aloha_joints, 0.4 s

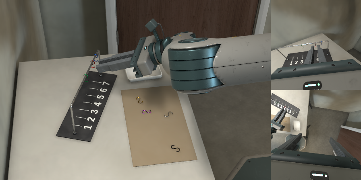R joints 100 63 -73 96 -82 115 -144, 557 -459 355, 0 0 -100, 0 -100 0, 128. L joints 87 0 -121 102 8 -75 -64, 670 -165 100, 85 -33 -41, -36 -93 0, 15. Torso joints 685. Camera 703 870 927, -9 -74 -67, -99 13 -1
[1.513, -0.005, -2.111, 1.783, 0.143, -1.302, -1.120, 0.12, 1.743, 1.098, -1.268, 1.678, -1.433, 2.013, -2.518, 1.00, 0.685]

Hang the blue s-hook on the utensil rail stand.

[1.503, -0.059, -2.092, 1.791, 0.168, -1.365, -1.127, 0.12, 1.744, 1.097, -1.268, 1.677, -1.434, 2.013, -2.518, 1.00, 0.685]
